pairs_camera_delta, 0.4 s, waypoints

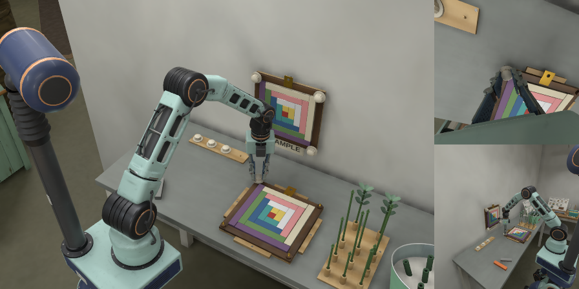R 149 106 1632, 3 75 66, 100 -2 -2, 25. Base. Camera 1205, -3 -76 -65

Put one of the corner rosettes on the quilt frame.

position x=-1 y=+1 z=+1 rotation rx=+1.3 ry=+41.3 rz=+36.2 grip=-8
